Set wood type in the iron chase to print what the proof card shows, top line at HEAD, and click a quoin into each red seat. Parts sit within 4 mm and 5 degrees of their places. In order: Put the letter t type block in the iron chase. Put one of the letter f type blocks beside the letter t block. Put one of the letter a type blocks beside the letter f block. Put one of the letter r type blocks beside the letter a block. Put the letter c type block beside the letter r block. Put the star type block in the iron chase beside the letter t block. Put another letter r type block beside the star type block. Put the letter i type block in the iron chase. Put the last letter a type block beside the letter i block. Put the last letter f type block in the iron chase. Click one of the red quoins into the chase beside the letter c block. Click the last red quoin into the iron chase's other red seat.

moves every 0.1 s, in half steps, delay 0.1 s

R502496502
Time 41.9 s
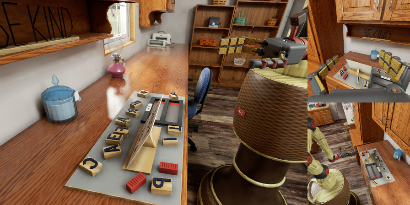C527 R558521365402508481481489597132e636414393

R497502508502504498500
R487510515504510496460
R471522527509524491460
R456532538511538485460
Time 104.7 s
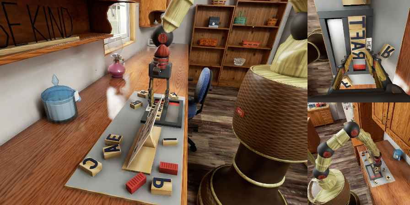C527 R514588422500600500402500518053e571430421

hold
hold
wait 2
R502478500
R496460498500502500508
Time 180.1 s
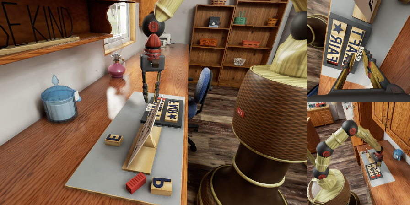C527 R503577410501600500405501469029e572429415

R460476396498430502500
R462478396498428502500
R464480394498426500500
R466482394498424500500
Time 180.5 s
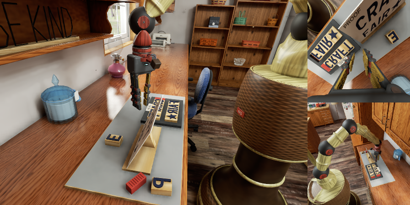C527 R495573389501600501431501428029e570432404

R470484393498422500500
R472482393498422500500
R476482391498424500500
R480484390498424502500
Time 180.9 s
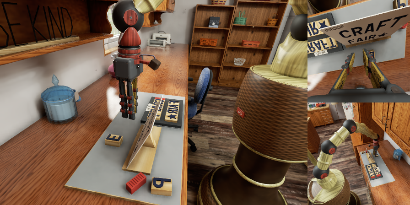C527 R488571367501600501478501403029e568438393

R487488388498426502500
R491488389498428502500
R499492389498432500500
R509496388498434500500
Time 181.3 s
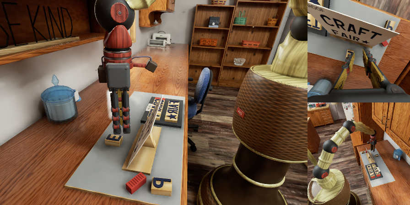C527 R486569344501600501527500404029e567444381

R524504394498440500500
R539512403498446500500
R555530429498454502500
R561544454498460502500
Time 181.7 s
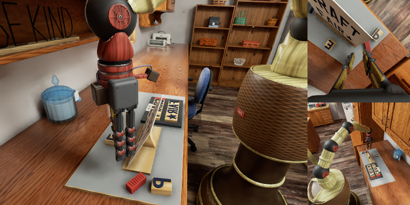C527 R492572324501600501562500421029e569448371

R552548481498472500500
R531538495498484500500
R512520501
R506508503500498500500
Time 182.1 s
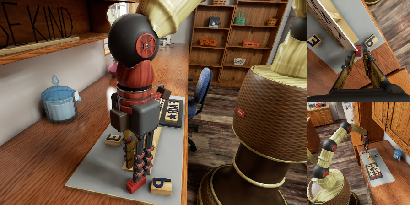C527 R499581321501600500572500431029e571450368

R502496502
hold
hold
hold
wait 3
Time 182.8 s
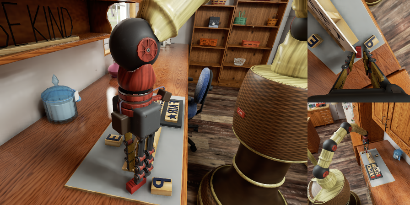C527 R499581321501600501572500431029e571450368

hold
hold
R502494504
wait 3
R500512500
R500528500
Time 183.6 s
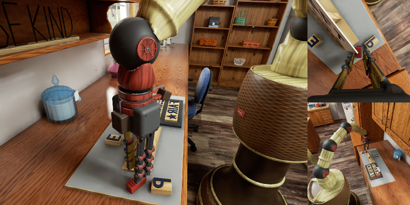C527 R499581321501600501572500431029e571450368

R502538502
R502534502
R502518502
R502504502
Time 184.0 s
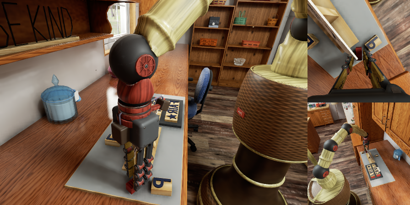C527 R499588321501600501572500431029e569455366

hold
R502496502500500500481
hold
hold
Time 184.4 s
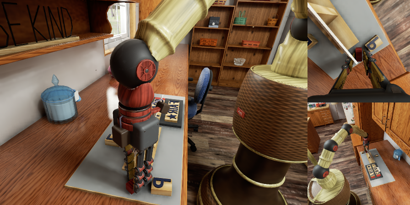C527 R499589321501600501572500431029e569455366

hold
hold
hold
hold
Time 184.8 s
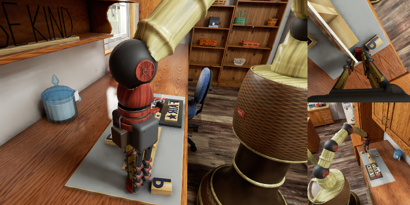C527 R498589321501600501572500431022e569455366

hold
hold
hold
R504480502
R502466502498504500500
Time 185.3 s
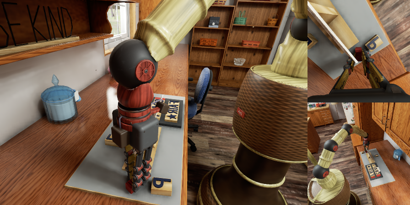C527 R498589321501600501572500431021e569455367

R498458504498520502500
R493470505500538500500
R491494505500556500500
R492518503500564498500
